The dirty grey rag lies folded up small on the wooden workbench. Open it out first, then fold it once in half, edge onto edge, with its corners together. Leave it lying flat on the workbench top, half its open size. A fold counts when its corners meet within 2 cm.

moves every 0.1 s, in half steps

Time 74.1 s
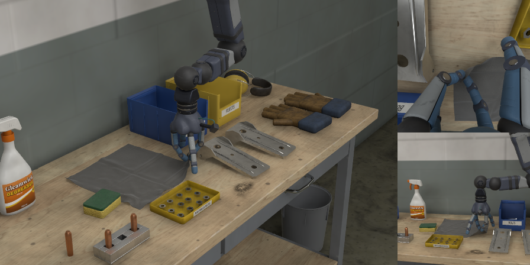C525 R488722690500600500402500479000t500493648i592500644m500508648r409500645e523657747

R490486503498504501500i497500501
R475464506497512502500
R457446509493522505500
R441434513491534509500
R430434518491546511500
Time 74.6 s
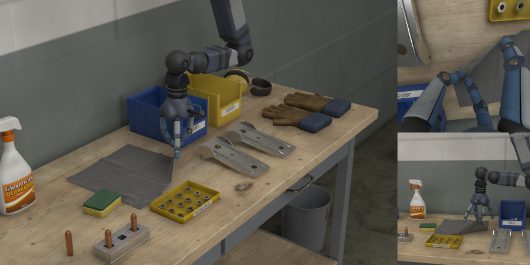C525 R479711692497600495400496495000t500493648i590500645m500508648r409500645e528657742

R422438519490554514500
R420450525489562513500
R420468535491568509500
R424486545495572503500
R430500550497574500500
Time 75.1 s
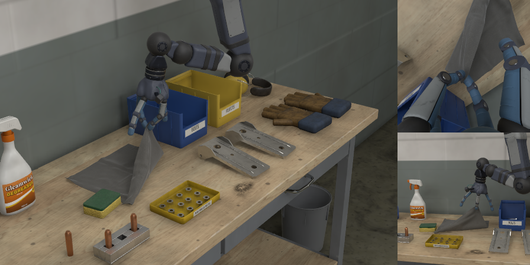C525 R456700701484598493418491557000t500493648i590500645m501508648r409500645e527660728

R435510554498574497500
R438520557497574492500
R443534561499572488500
R451552565498566484500
R462568564500558483500
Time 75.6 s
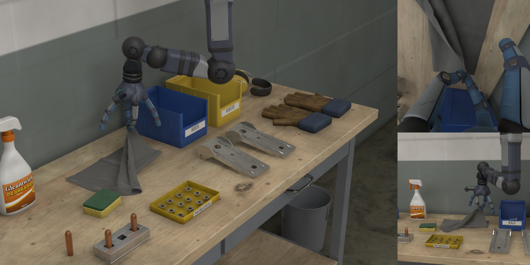C525 R442709718493600499469499595000t500493648i590500645m501507648r409500645e513663719

R470578561501548484500
R482574547502532489500
R492558533500518493500
R497538517500508497500
R499516506
